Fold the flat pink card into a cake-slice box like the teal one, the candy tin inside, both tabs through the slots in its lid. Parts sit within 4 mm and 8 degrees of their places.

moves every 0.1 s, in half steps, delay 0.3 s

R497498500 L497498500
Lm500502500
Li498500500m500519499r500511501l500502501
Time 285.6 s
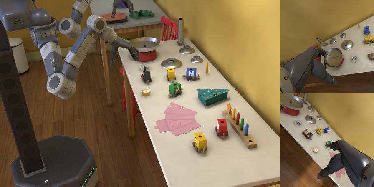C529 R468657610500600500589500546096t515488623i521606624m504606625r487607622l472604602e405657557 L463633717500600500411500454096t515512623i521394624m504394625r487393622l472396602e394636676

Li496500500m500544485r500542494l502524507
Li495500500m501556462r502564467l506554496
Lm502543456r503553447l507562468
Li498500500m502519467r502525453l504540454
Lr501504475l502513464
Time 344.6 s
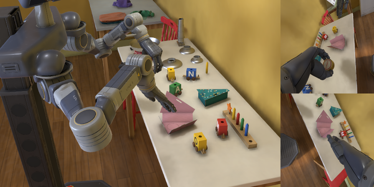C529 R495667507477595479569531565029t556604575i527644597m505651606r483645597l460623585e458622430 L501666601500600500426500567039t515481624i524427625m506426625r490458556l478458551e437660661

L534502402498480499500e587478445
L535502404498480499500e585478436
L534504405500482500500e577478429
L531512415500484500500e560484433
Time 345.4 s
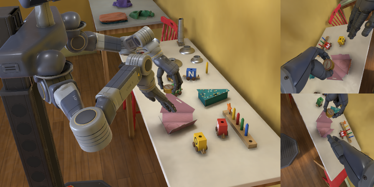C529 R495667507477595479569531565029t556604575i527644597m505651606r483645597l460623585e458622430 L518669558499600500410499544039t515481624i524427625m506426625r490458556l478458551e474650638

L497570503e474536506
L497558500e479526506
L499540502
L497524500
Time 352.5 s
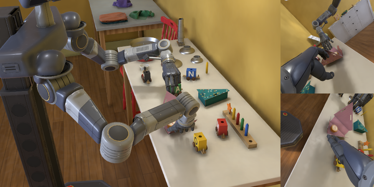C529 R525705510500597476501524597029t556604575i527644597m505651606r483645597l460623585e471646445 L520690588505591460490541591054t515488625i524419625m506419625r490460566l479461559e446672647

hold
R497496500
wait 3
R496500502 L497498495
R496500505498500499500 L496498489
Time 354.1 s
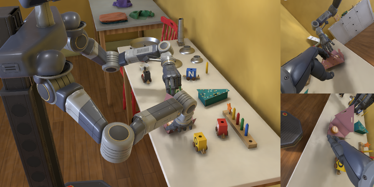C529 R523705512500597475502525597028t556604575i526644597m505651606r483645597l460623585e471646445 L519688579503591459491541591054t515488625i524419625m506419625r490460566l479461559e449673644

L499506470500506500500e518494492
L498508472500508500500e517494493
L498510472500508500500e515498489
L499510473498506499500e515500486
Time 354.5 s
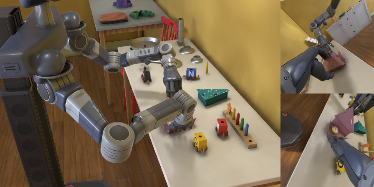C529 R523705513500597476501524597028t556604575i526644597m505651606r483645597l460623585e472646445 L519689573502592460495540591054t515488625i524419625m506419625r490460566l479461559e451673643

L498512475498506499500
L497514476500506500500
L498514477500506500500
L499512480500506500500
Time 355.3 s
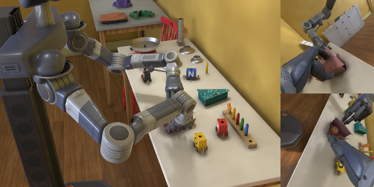C529 R523705513500597476502524597028t556604575i526644597m505651606r483645597l460623585e471646445 L519694562497591459505541591054t515488625i523419625m506419625r490460566l479461559e457672638

L497506495
hold
hold
hold
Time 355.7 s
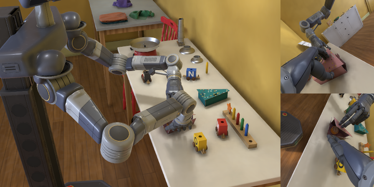C529 R523705513500597476502524597028t556604575i526644597m505651606r483645597l460623585e471646445 L519696558497591459506541591055t515488625i524418625m506419625r490460566l479461559e458673636

R500496497
R501494493
R492490488497504500500
R477488483496512502500
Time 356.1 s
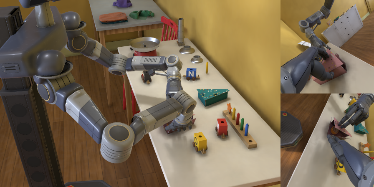C529 R523705512500597476501524597028t556604575i526644597m505651606r483645597l460623585e471646445 L519697558497591459506541591055t515488625i524418625m506419625r490460566l479461559e458673636

R456484483493522502500
R438480483492528501500
R428480485490532502500e466482466
R426480491490534502500e471478470
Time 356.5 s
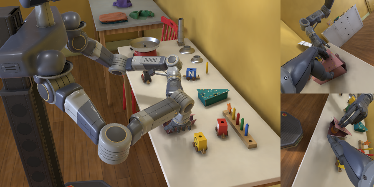C529 R520703509498596474508527596028t556604575i526644597m505651606r483645597l460623585e470645443 L519697558497591459506541591055t515488625i524418625m506419625r490460566l479461559e458673636

R431484504493536502500e477484478
R436488516496536502500e485494487
R441492526499536502500
R443494533499536502500
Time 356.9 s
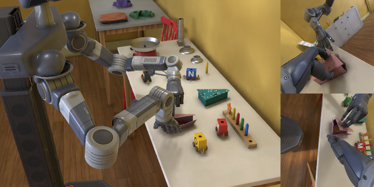C529 R504698507490594469531533589028t556604575i526644597m505651606r483645597l460623585e462642435 L519697558497591459506541591055t515488625i524418625m506419625r490460566l479461559e458673636

R446496538499536502500
R451496542500536500500
R460498550500536500500
R467500556500536500500
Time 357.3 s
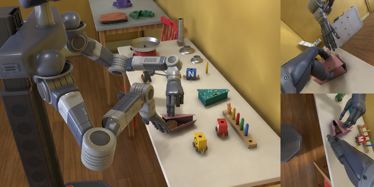C529 R491697513481594471554535577028t556604575i526644597m505651606r483645597l460623585e460641434 L519697558497591459506541591055t515488625i524418625m506419625r490460566l479461559e458673636

R473502559500538500500 Lm499500500
R477502560500536500500
R482502558500532500500e550516564
R485502551500530500500e541514557
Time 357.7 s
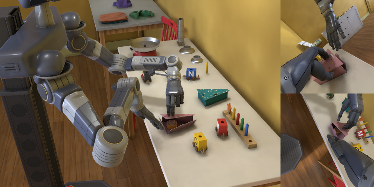C529 R482697526473594478575534557028t556604575i526644597m505651606r483645597l460623585e470647444 L519697558497591459506541591055t515488625i524418625m506419625r490460566l479461559e458673636

R491500535501520498500e524510539
R497500519500510500500 Lm501500500
R501500508502504501500
hold
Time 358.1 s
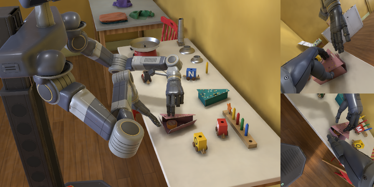C529 R479697537470594485585534540028t556604575i526644597m505651606r483645597l460623585e478650456 L519697558497591459506541591055t515488625i524418625m505419625r490460566l479461559e458673636

R498498499
hold
hold
R498502499500500497500
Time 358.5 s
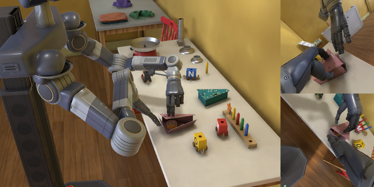C529 R479698538469594486586534538028t556604575i526644597m505651606r483645597l460623585e479650457 L519697558497591459506541591055t515488625i524418625m506419625r490460566l479461559e458673636

R500506500502500494500
R501512498505502488500
R503518500506502487500 Lm500500501
R503516500506500487500
R504512501505500488500
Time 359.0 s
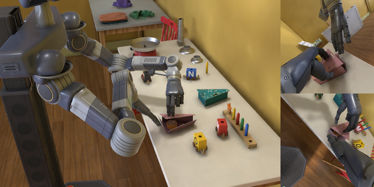C529 R480698538472595487587531539028t556604575i526644597m505651606r483645597l460623585e478651456 L519697558497591459506541591055t515488625i524418625m506419625r490460566l479461559e458673636

R507506501504500493500
R507500501
R509498502 Lm500500499
R509496502
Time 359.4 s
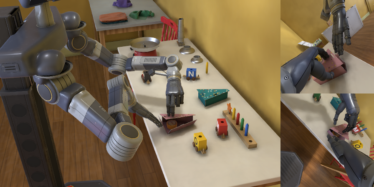C529 R481702538480598491589522539028t556604575i526644597m505651606r483645597l460623585e476653454 L519697558497591459506541591055t515488625i524418625m506419626r490460566l479461559e458673636

R509496502m500503496
R509498502
R506498502
R503498500
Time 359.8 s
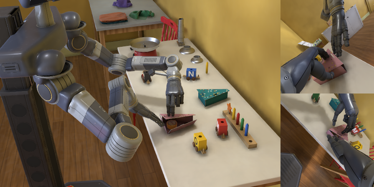C529 R483702538481598491589521539028t556604575i526644597m505650606r483645597l460623585e475653454 L519697558497591459506541591055t515488625i524418625m506419625r490460566l479461559e458673636

Rm500503496
hold
hold
L498500499
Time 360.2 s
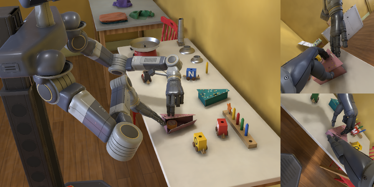C529 R485701539481598491589521540028t556604575i526644597m505650606r483645597l460623585e476652454 L519697558497591459506541591055t515488625i524418625m506419625r490460566l479461559e458673636

L498502499
L498506499
L498508499
R499500502 L498508499
L498508499
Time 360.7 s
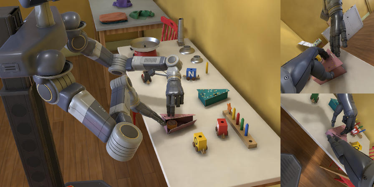C529 R485701539481598491589521539028t556604575i526644597m505650606r483645597l460623585e476652454 L519697558497591459506541591055t515488625i524418625m506418625r490460566l479461559e458673635

L498506499
L498504499
Rr500500501
Lm499500501
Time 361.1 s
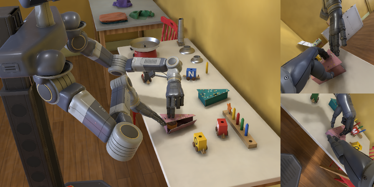C529 R485701539481598491589521539028t556604575i526644597m505650606r483645597l460623585e476652454 L519699558497591459506541591055t515488625i524418625m506418625r490460566l479461559e458674635

Rr500501500 L497500500
hold
Rr500501498 Lm500501500
Rr500502497
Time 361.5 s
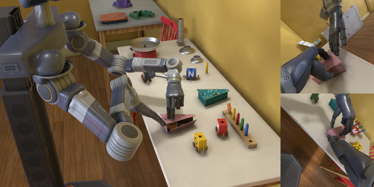C529 R485701539481598491589521539028t556604575i526644597m505650606r483645598l460623585e476652454 L519700558497591459506541591055t515488625i524418625m506418626r490460566l479461559e458674635

Rr500502498 L498500499
Rr500501498
Rr499501498 Lm501502499
Rr499502497
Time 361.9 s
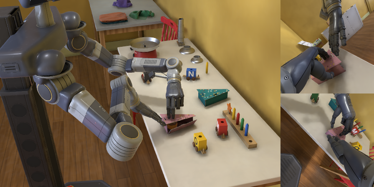C529 R485701539481598491589521539028t556604575i526644597m505650606r483644599l460623585e476652454 L519700558497591459506541591055t515488625i524418625m506418626r490460566l479461559e458674635

Rr500501499
hold
R496498499
R494498498
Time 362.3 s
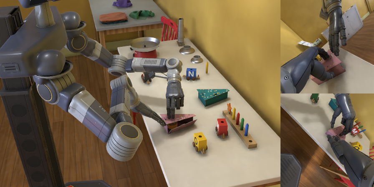C529 R485702539481598491589521539028t556604575i526644597m505650606r482645597l460623585e476652454 L519700558497591459506541591054t515488625i524418625m507419625r490460566l479461559e458674635

R489498491500496500500 Lm500500501
R484496478499490502500e488486471
R487492463499482502500e477474454 L497500497m500499501
R495490448497474503500
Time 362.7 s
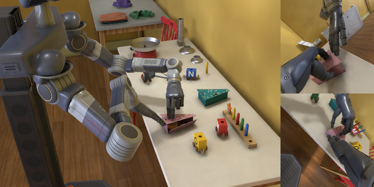C529 R484701538481598491589521540028t556604575i526644597m505650606r483645597l460623585e476652454 L519700558497591459506541591054t515488625i524418625m507420625r490460566l479461559e458674635

R503488442496468505500
R508490441498466506500
R514492444498464506500 Lm499499500
R523494446497464503500 L499500502
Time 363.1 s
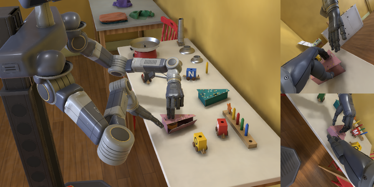C529 R483700529481597486581523553028t556604575i526644597m505650606r483645597l460623585e470648445 L519700557497591459506541591055t515488625i524418625m507419626r490460566l479461559e458674635

R530494450497466500500
R539496455497466500500e479468479
R548498460499464502500
R551500462500464500500
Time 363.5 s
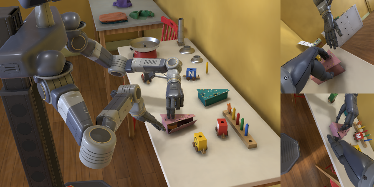C529 R487698517482596480563527573028t556604575i526644597m505650606r483645597l460623585e460639433 L519700557497591459506541591055t515488625i524418625m506418626r490460566l479461559e458674635

R552500468501464498500 Lm501500500
R554500478501464498500
R556502487500464500500 Lm501501500
R558502497501464498500
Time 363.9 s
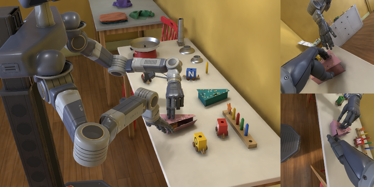C529 R498698507488596475542527587028t556604575i526644597m505650606r483645597l460623585e456634430 L519700557497591459506541591055t515488625i524418625m506418625r490460566l479461559e458674635

R558502503501464498500e543506532 L497500500497502500500
R560502504501464498500e547502535 L499502502493504499500
R557500504501464498500e547500538 L500502500490504499500
R553498506501466498500 L499502502490502502500
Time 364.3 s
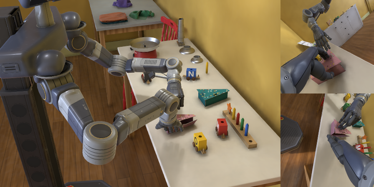C529 R513699505496597474513526596028t556604575i526644597m505650606r483645597l460623585e464636435 L519700557496591459507542591055t515488625i524418625m507418625r490460566l479461559e458674634

R548498512497470497500 L499502502490500502500
R541496517494474498500 L497504500490500499500
R537492519494476498500 L497504500490500499500
R536492520493478496500 L499502502490500502500m499500500
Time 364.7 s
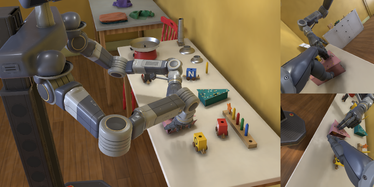C529 R524699506502597475491525596028t556604575i526644597m505650606r483645597l460623585e471636441 L519700557495588453508547588055t515488625i524418625m507419625r490460566l479461559e457675633

R534494519493478496500 L499502502492500501500m499500500
R532494517491480498500
R527494515494482498500e529486543
R518494510496488499500
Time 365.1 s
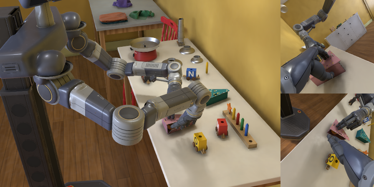C529 R533698510509595471474530592028t556604575i526644597m505650606r483645597l460623585e480635451 L519701557495584446507554584055t515488625i524418625m506419625r490460566l479461559e456677632

R509496505498494499500
hold
hold
hold
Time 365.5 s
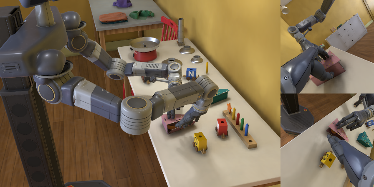C529 R539697513513594468464534587028t556604575i526644597m505650606r483645597l460623585e486632459 L519701557495584445508555583055t515488625i524418625m506419625r490460566l479461559e455677632

R497504500
R496508502503500503500
R496514505507498504500
R495518506510498504500
R495520506510500504500
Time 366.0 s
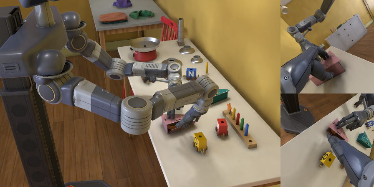C529 R539697513513594469464534587028t556604575i526644597m505650606r483645597l460623585e486633460 L519701557495584445508555583055t515488625i524418625m506419625r490460566l479461559e455677632

R495520506510500504500
R495516506509498505500
R493510508507498504500
R492502509
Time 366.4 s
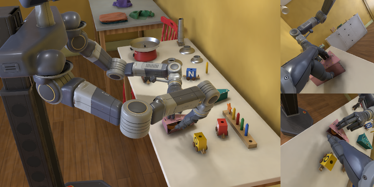C529 R538701514511596475462527589028t556604575i526644597m505650606r483645597l460623585e485637460 L519701557495584445508555583055t515488625i524418625m506419625r490460566l479461559e455677632

R492498509i500501499
R491498511
R492498512i501500500
R492498512i501498501
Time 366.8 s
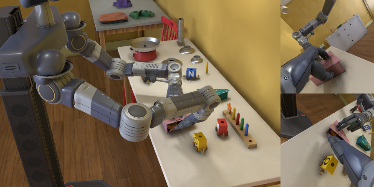C529 R537704516508598481461521589028t556604575i526644597m505650606r483645597l460623585e485639461 L519701557495584445508555583055t515488625i524418625m506419625r490460566l479461559e456677632

R492500509 Lm501500500
R493502508
Ri500499502
Ri500498502
